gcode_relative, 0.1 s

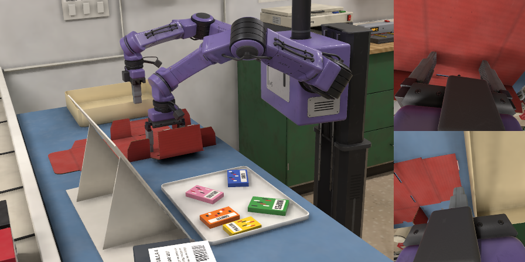R 569 -285 963, 0 -2 -100, 16 -99 2, 0. L 522 33 896, 1 -7 -100, -99 -16 0, 94. Base. Camera 749 1532 1481, -20 -92 -34, -97 23 -5

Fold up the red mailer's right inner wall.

T2 G91 G1 X-0.7 Y3.1 Z-0.1 A0.0 B0.0 C0.0 S93.6
